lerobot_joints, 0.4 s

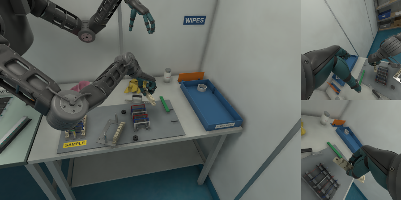R joints 47 28 -67 96 20 -72 44, 577 -78 1003, 5 -16 -99, 96 27 1, 11, tips 15 34 124, 24 60 125, 6 60 125, -10 42 56. L joints 46 15 -18 104 49 -98 -1, 567 96 1271, 1 -15 -99, -74 66 -10, 96, tips 15 12 123, 21 -106 124, 4 -106 125, -13 -107 122. Torso joints 520. Base. Camera 406 -808 1568, 20 75 -63, 98 -21 5
{"right_j1.pos": 46.6, "right_j2.pos": 28.1, "right_j3.pos": -66.6, "right_j4.pos": 95.9, "right_j5.pos": 19.9, "right_j6.pos": -72.2, "right_j7.pos": 44.4, "right_grip.pos": 12, "right_thumb_x.pos": 15.3, "right_thumb_y.pos": 34.0, "right_thumb_z.pos": 123.8, "right_index_x.pos": 23.6, "right_index_y.pos": 60.3, "right_index_z.pos": 125.3, "right_middle_x.pos": 6.3, "right_middle_y.pos": 60.3, "right_middle_z.pos": 124.9, "right_ring_x.pos": -9.9, "right_ring_y.pos": 42.2, "right_ring_z.pos": 56.2, "left_j1.pos": 45.9, "left_j2.pos": 15.0, "left_j3.pos": -17.9, "left_j4.pos": 104.3, "left_j5.pos": 48.8, "left_j6.pos": -98.3, "left_j7.pos": -0.7, "left_grip.pos": 100, "left_thumb_x.pos": 15.0, "left_thumb_y.pos": 12.0, "left_thumb_z.pos": 123.1, "left_index_x.pos": 21.1, "left_index_y.pos": -105.6, "left_index_z.pos": 124.2, "left_middle_x.pos": 4.0, "left_middle_y.pos": -106.2, "left_middle_z.pos": 125.3, "left_ring_x.pos": -12.6, "left_ring_y.pos": -106.9, "left_ring_z.pos": 121.5, "t1.pos": 519.9, "forward.pos": 0.0, "left.pos": 0.0, "turn_left.pos": 0.0}

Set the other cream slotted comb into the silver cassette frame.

{"right_j1.pos": 47.1, "right_j2.pos": 36.7, "right_j3.pos": -66.5, "right_j4.pos": 105.7, "right_j5.pos": 29.8, "right_j6.pos": -65.5, "right_j7.pos": 30.0, "right_grip.pos": 0, "right_thumb_x.pos": 16.2, "right_thumb_y.pos": 46.7, "right_thumb_z.pos": 119.9, "right_index_x.pos": 22.6, "right_index_y.pos": 53.7, "right_index_z.pos": 123.3, "right_middle_x.pos": 5.4, "right_middle_y.pos": 53.7, "right_middle_z.pos": 122.1, "right_ring_x.pos": -9.9, "right_ring_y.pos": 41.4, "right_ring_z.pos": 56.6, "left_j1.pos": 45.9, "left_j2.pos": 15.0, "left_j3.pos": -18.0, "left_j4.pos": 104.3, "left_j5.pos": 48.7, "left_j6.pos": -98.3, "left_j7.pos": -0.7, "left_grip.pos": 100, "left_thumb_x.pos": 15.0, "left_thumb_y.pos": 12.0, "left_thumb_z.pos": 123.1, "left_index_x.pos": 21.1, "left_index_y.pos": -105.6, "left_index_z.pos": 124.2, "left_middle_x.pos": 4.0, "left_middle_y.pos": -106.2, "left_middle_z.pos": 125.3, "left_ring_x.pos": -12.6, "left_ring_y.pos": -106.9, "left_ring_z.pos": 121.5, "t1.pos": 519.9, "forward.pos": 0.1, "left.pos": 0.0, "turn_left.pos": 0.0}
